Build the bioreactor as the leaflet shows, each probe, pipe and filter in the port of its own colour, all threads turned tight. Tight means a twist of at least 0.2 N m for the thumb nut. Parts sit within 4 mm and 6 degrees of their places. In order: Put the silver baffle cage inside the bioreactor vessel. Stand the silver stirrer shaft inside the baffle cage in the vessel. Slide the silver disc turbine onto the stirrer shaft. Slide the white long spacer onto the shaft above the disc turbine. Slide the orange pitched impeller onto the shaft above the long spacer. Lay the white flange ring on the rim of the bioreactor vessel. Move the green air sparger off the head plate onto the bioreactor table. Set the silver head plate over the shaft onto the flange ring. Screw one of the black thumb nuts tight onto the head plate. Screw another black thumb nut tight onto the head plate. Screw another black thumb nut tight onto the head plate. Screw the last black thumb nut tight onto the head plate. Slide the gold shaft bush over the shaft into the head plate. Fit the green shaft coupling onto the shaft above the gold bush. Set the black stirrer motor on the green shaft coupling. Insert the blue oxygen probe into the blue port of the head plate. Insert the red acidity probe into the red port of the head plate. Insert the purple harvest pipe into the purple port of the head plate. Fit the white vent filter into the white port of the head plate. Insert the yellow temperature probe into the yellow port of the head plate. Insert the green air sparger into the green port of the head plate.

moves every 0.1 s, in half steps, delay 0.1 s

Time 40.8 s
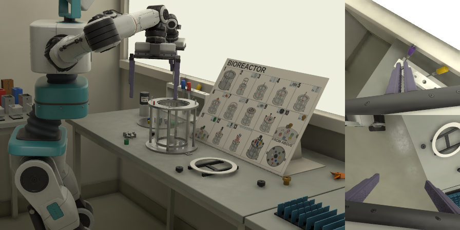C514 R488585643500597474600500501128e453531595 L504597883509593536597500476007e424537842

L500416500
L500418500
L500418500
L500418498
L497416494502502500500e513460475
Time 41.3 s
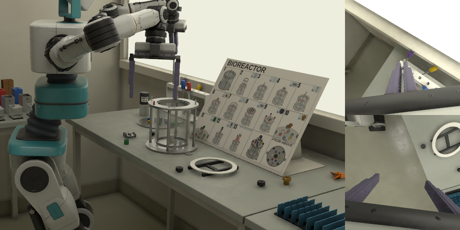C514 R487585643500597474600500501128e453531595 L503575883509593536597500476007e427530838

L492414485502506500500e504458478
L481414468500510500500e483462490
L473420449500516500500e468466503
L477438429500520500500e461474508
L488458410500520500500e469482507
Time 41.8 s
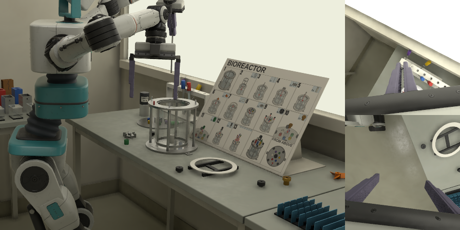C514 R488585643500597474600500501128e453531595 L500551876512593536595500468007e425519835

L499478399498518502500e482488502
L505490394498518502500e492490499
L508496392498518500500e498492496
L508496392498520500500e503492492
L508496392498520500500e509488489
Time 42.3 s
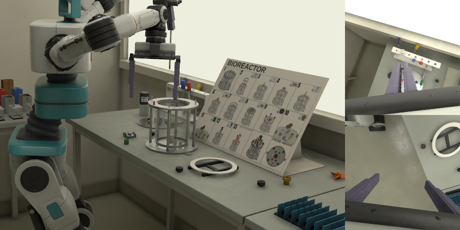C514 R487585643500597474600500501128e453531595 L499545849519592533587500451007e420516835

L508496390500518500500e514484483
L508496392500518502500e518486480
L508496392498520502500e515476473
L507500394498518500500e511468469
L507500394500518500500e516472465
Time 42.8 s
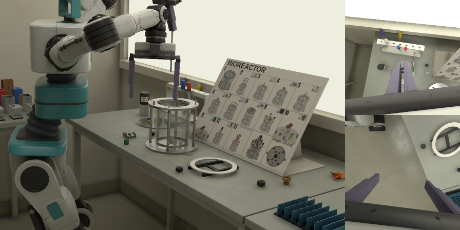C514 R488585643500597474600500501128e453531595 L501543819524593529577500436007e423511830

L508502392500520500500e524480466
L508504392498520500500e526484465
L505508394498518500500e528486463
L505510394498518500500e531488459
L507512394500518500500e531488455
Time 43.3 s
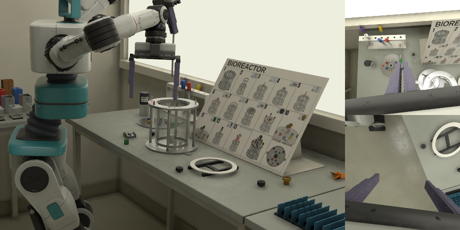C514 R487585643500597474600500501128e453531595 L503544789529593524564500423007e429505820

L507514394500520500500e531488451
L507514394498520500500e532490449
L505514394498518500500e532492445
L505514394500518500500e531494441
L505514396500518500500e529496437
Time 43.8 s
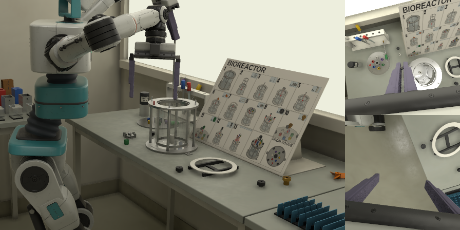C514 R487585643500597474600500501128e453531595 L504548760532593519550500413007e438502806

L505514396498520500500e527500437
L506520404498518500500e526504442
L505538432500512500500e522510462
L502552464500506498500
L499556488e519526508
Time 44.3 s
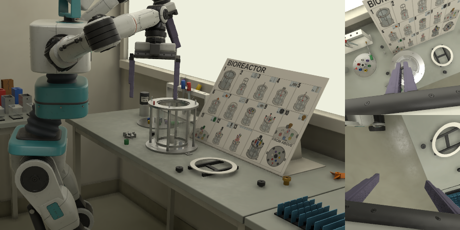C514 R488585643500597474600500501128e453531595 L506555734535593514535501406007e446502790

L500556498e519528514
L500556502e515522512
L500554500e511518507
L500554500e512518505
L500556500e513520505
